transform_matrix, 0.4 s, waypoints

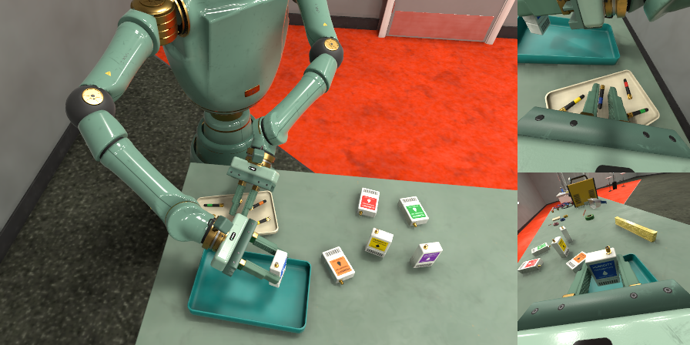R 687 -355 91, 83 48 -29, 50 -87 1, 44. L 505 -317 39, 36 -74 -56, -90 -44 0, 17. Camera 942 -617 791, -51 42 -75, 63 78 1
right matrix: 0.250 0.500 0.829 0.687 0.155 -0.866 0.476 -0.355 0.956 0.010 -0.294 0.091; gripper: 0.044
left matrix: 0.245 -0.899 0.363 0.505 -0.504 -0.438 -0.744 -0.317 0.828 -0.001 -0.560 0.039; gripper: 0.017

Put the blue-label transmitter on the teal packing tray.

right matrix: 0.257 0.501 0.826 0.689 0.150 -0.866 0.478 -0.358 0.955 0.001 -0.298 0.057; gripper: 0.034
left matrix: 0.294 -0.899 0.325 0.479 -0.608 -0.438 -0.662 -0.281 0.737 -0.003 -0.675 0.101
